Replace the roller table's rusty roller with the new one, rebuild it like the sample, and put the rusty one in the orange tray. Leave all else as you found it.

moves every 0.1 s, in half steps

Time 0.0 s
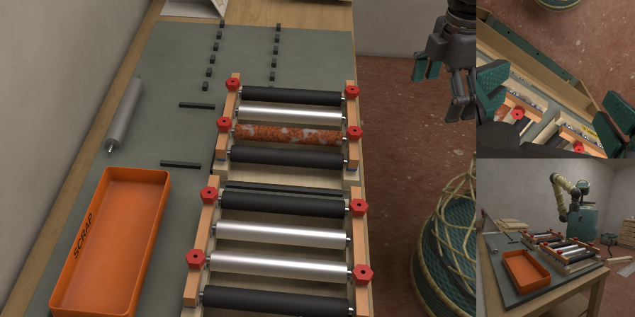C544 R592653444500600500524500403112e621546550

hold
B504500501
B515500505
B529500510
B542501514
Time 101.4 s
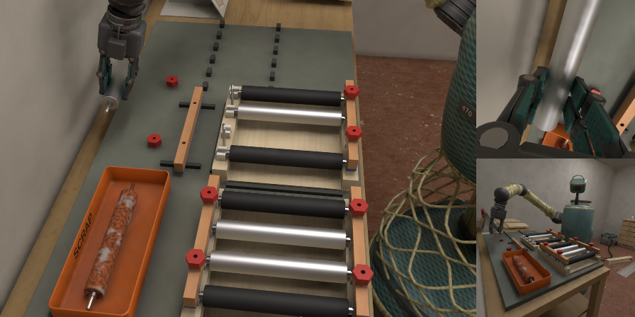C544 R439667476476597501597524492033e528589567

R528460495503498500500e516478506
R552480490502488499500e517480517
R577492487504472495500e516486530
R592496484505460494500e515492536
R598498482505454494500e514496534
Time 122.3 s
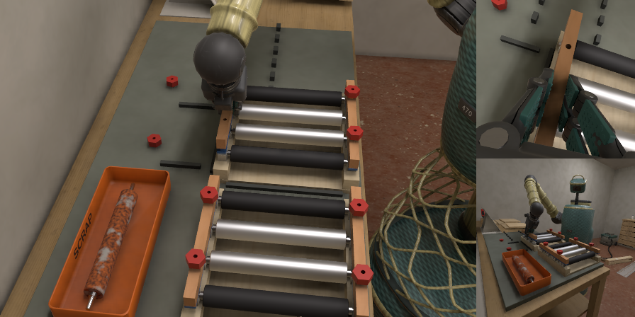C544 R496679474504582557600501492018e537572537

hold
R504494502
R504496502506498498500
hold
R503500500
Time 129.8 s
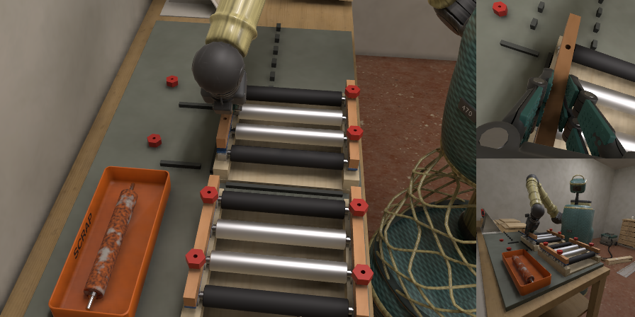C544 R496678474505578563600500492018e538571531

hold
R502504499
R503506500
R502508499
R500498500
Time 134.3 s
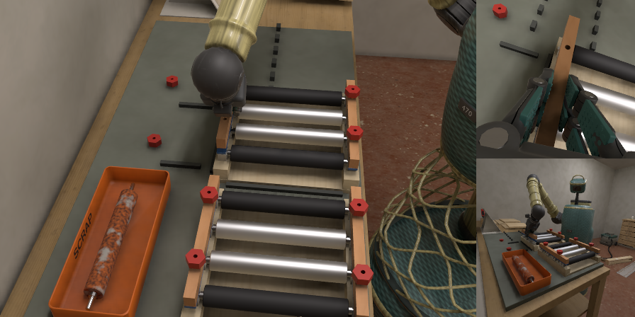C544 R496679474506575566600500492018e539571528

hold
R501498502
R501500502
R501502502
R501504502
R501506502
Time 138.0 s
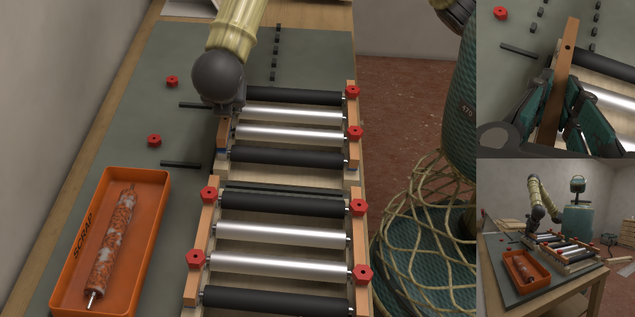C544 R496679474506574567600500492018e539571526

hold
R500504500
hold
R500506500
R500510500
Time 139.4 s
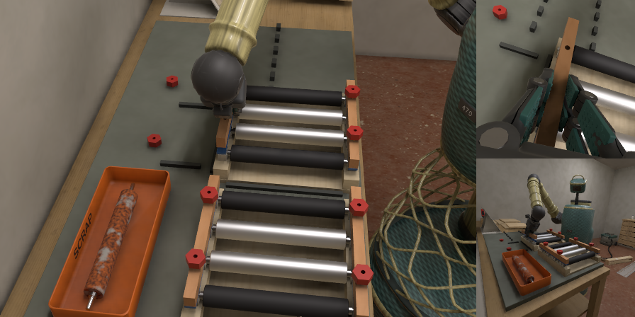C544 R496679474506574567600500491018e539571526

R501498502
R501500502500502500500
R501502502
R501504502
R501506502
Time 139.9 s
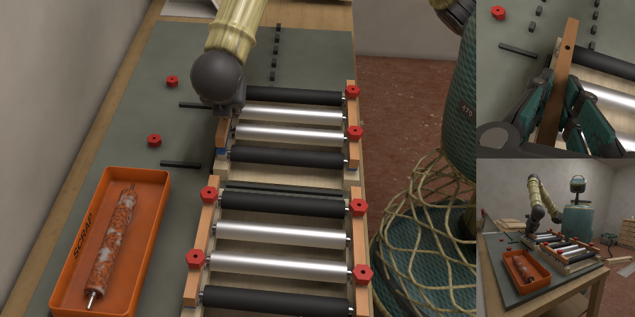C544 R496679474506574567599500490018e539571526

R501506502
R501504502
R501504502
R501508502
R501510502503500500500
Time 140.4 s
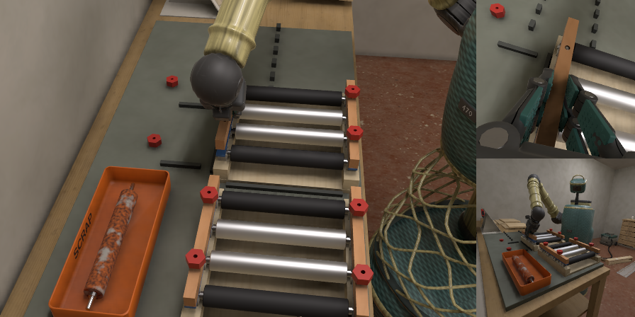C544 R496681474507574566599500490018e539572526

R501512502504500499500
R501512502
R501512502504500499500
R500498500500500500500
hold
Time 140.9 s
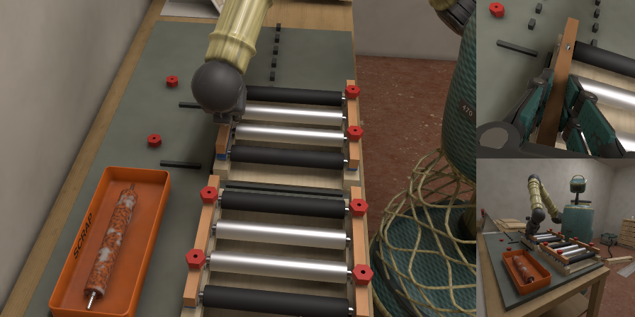C544 R496682474506573568599501490018e539572524

hold
hold
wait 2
R501500502500500500509
hold
hold
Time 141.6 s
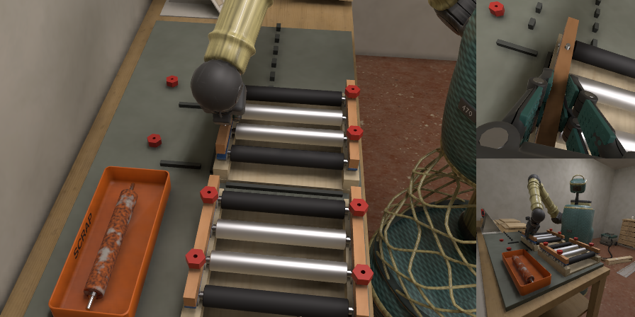C544 R496683474506573568599500490018e538572524

R501500502502502499500
R501504502503502498500
R501508502
R501510502
hold
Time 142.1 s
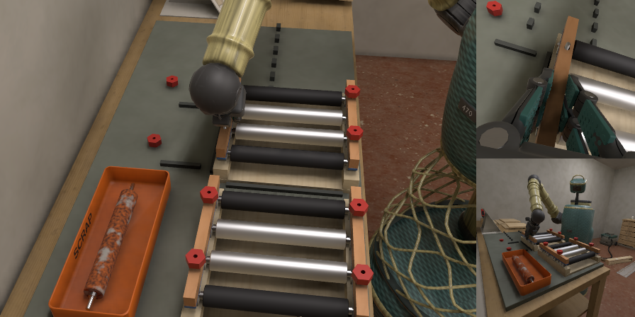C544 R496684474508572569599500489018e538573523

hold
hold
R500498500
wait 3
R500500500500500500510
R500500500500500500509
hold
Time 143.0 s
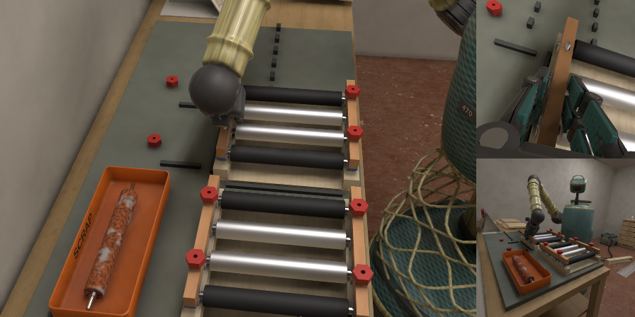C544 R496684474508572569599499489027e538573523

hold
R502496499
R502486499
R502472499
R500448500
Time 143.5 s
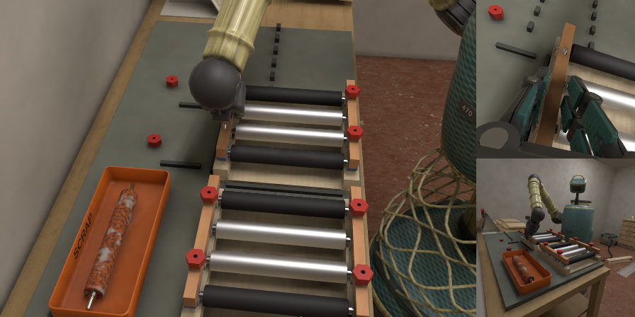C544 R496680474508572568599499489027e539572523

R498428504500498500500e523470523
R490428514496492501500e522470541
R478444531491484501528e518474561
R463468551483472500500e512482590
R450486567477462499500e506492619
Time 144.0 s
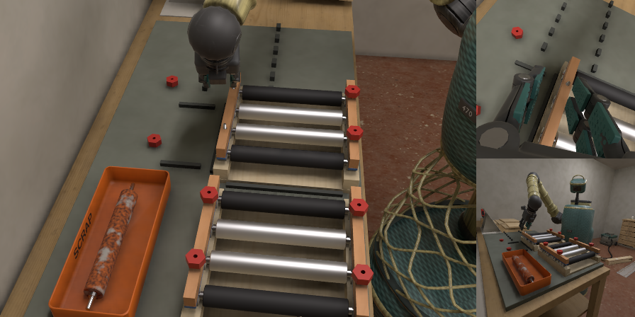C544 R490665482497579561600499505053e544565538

R442496578474458498500e501504636
R441500579475456496500e500518645
R441502579474454494500e500532649
R442500580474454491500e505544649
R442498580475454488500e504554641
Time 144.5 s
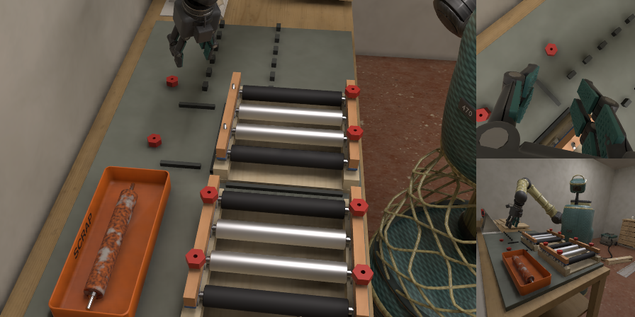C544 R473665504482592535589499547055e544571577

R441500579476454487500e504562630
R443506575480456485500e502568614
R450514567480456482500
R463532548482456481500
R479552529485458482500
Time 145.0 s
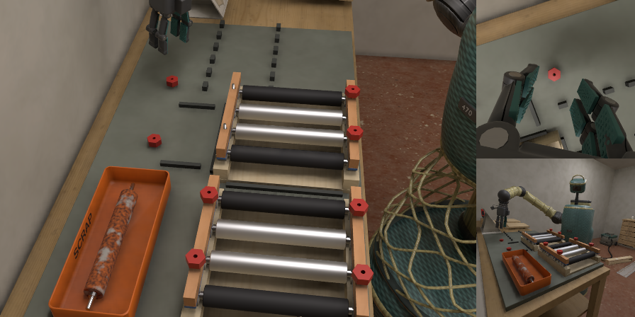C544 R460671522489599510562499579055e544589605

R492570513487460482500
R498572501488464484500e478558521
R502554499492474489500e481544511
R502534499495486493500e488524504
R503512498498494497500e494510502
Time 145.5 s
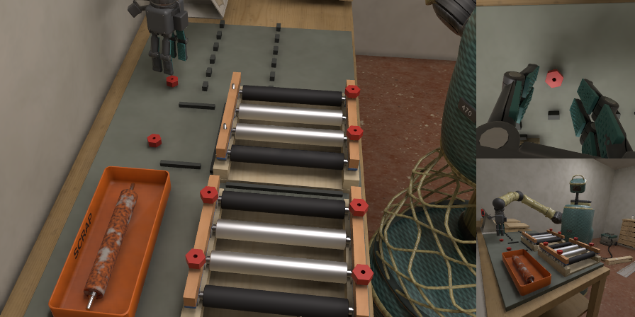C544 R460685523500600500541500591055e539602610

hold
hold
R500502500500500500486
R500512497
R500526497500502500500
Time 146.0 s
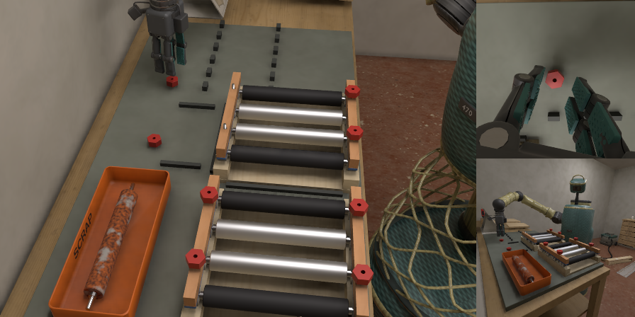C544 R460687523500600500540500592041e539602610

R499540498
R500546500500502500500
R502542499
R502532499
R500518500
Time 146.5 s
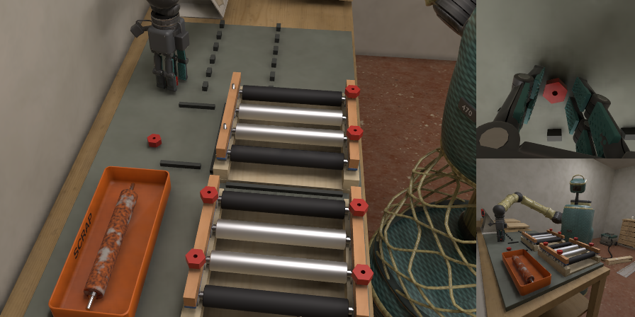C544 R460698523501600500541499591041e536605609

hold
hold
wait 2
R502498499500500500460
hold
hold
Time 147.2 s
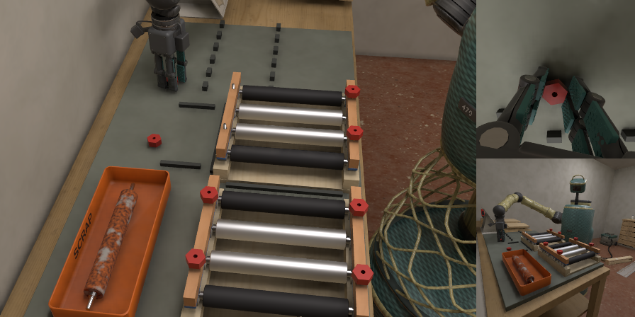C544 R460698523501600500541500591027e536605609

hold
R500498500e500506503
R500484500e503502505
R500466500e508492504
R502438499501492502500e512482504
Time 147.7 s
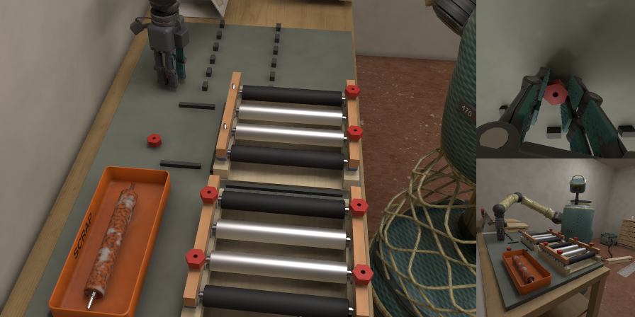C544 R460695523500600500541500591027e537605610

R503416498501482502500e516478506
R503402498500472500500e517474503
R507402495500464500500e516476501
R522422482500462500500e513480501
R541446468502464499500e510482500
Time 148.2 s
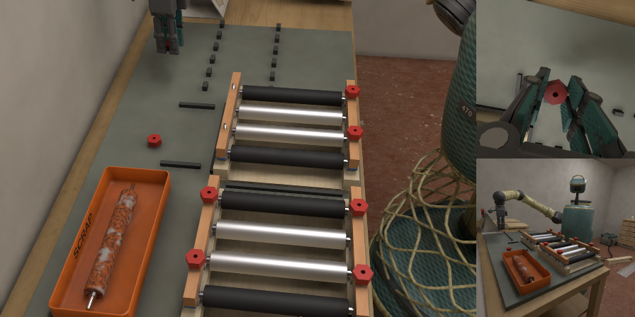C544 R462671521500600500515500599027e541599611

R565472454502464499500e507486500
R582490442500462500500e506488498
R588498438500462500500e504490495
R587500436499462498500e500490490
R587502436499462498500e498490487
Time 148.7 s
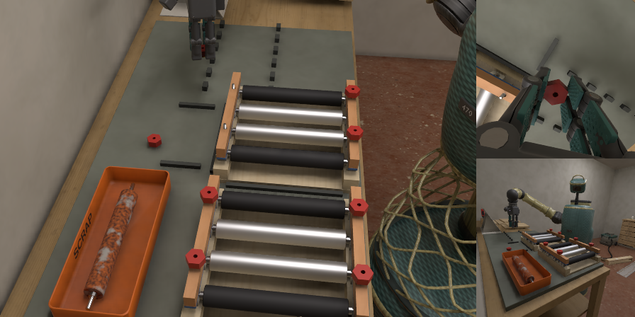C544 R483667506499600500480499598027e543595610

R587502439499464498500e496488483
R575502447499468498500e495488482
R559506458499476498500e493494483
R534516476499486498500
R514522488500494500500
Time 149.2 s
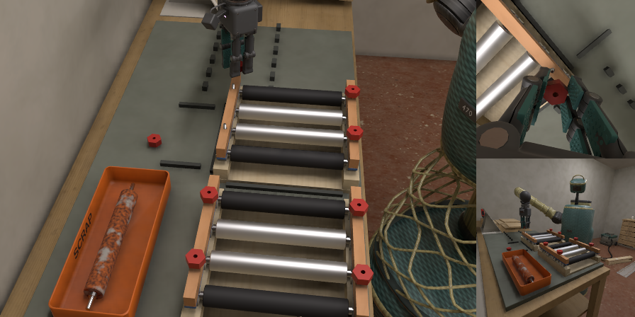C544 R500669494500600500455500589027e542593606

R502516496
hold
R502500499
hold
hold
R498500497
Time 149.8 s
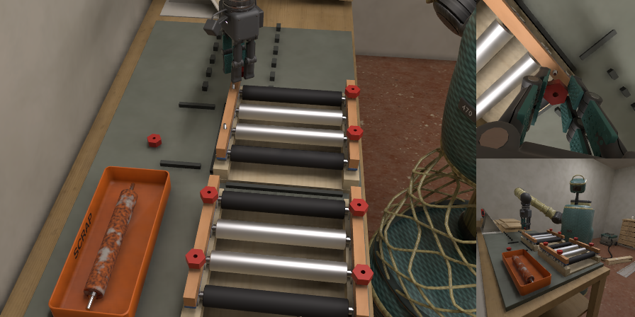C544 R501671493500600500455500589027e541593606

R495502493
R493504490
R493502490
R493502493
R493502493
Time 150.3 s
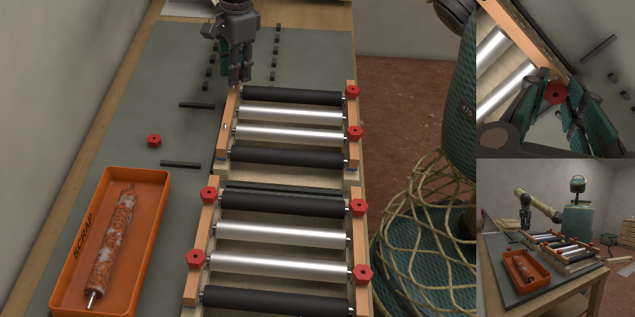C544 R499672492500600500455500589027e540593603

R493504493499500498500
R497508495
R500510497
R502510499
R502510499
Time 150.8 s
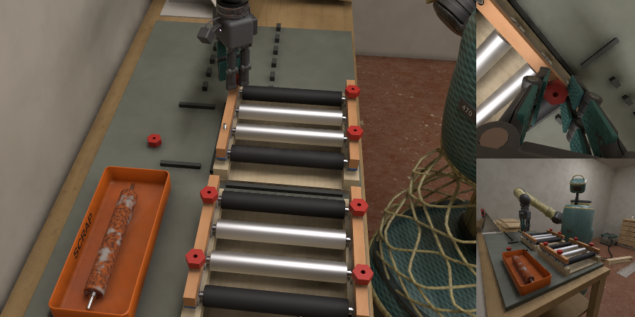C544 R498674491500600500455500589027e539593602

R500510500
R500510500
R502510499
R502500499
hold
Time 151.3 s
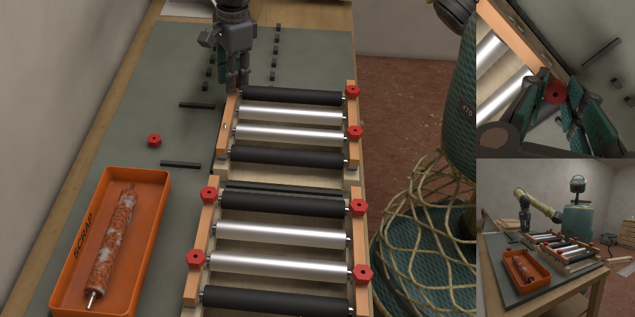C544 R498676491500600500455500589027e538594602

hold
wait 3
R502500499500502500500
R502500499500512500500
R502500499501526502500
R502500499501560502500
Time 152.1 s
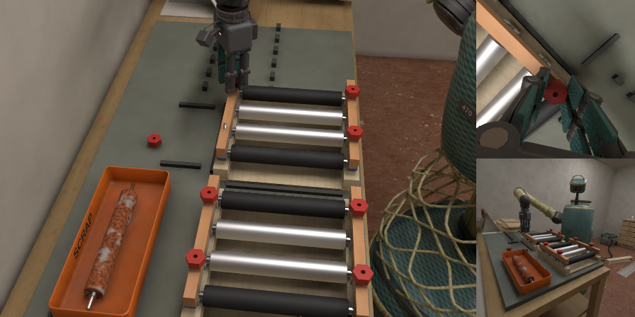C544 R498676491500600500464500593027e539593601

R502500499500592500500e514470488
R502500499500604500500
R502500499500608500500e519462482
R502500499500608500500
R502500499500608500500e520458476
